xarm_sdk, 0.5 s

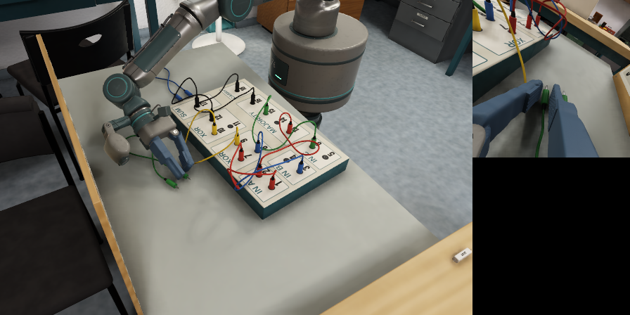R 654 466 779, -34 82 -47, 88 45 14, 17. Base. Camera 759 1055 1402, -28 -66 -70, -93 36 3
arm.set_servo_cartesian([653.5, 465.9, 779.1, 163.0, -60.9, 131.6])
arm.set_gripper_position(159)
base.move(0.0, 0.0, 0.0)

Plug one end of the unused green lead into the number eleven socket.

arm.set_servo_cartesian([653.7, 466.1, 777.1, 163.2, -60.9, 131.5])
arm.set_gripper_position(0)
base.move(0.0, -0.1, 0.0)
